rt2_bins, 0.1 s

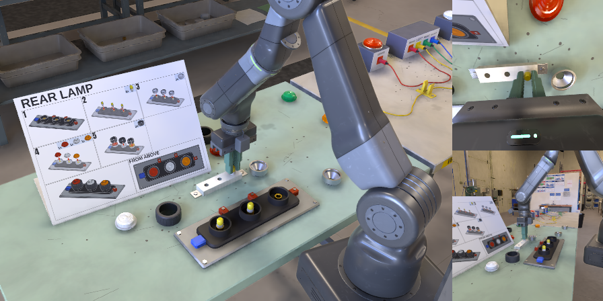R 486 145 898, 0 0 -100, 26 -97 0, 13. Base. Camera -429 561 1700, 74 -32 -60, -38 -92 2

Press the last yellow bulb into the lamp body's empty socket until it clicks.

0 125 126 136 128 128 128 235 128 128 128
